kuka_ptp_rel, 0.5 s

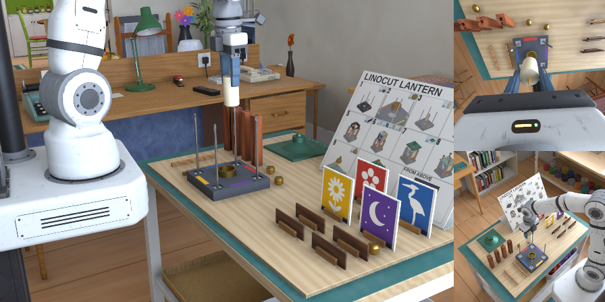R joints -20 9 120 0 50 14, 451 142 1105, 1 0 -100, 11 -99 0, 38. Torso joints 572. Base. Camera -30 -1060 1368, 34 88 -33, 93 -37 -3

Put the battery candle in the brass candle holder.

PTP_REL {A1 0.33, A2 10.47, A3 9.43, A4 -0.16, A5 -19.95, A6 -0.12}
GRIP(32.1)
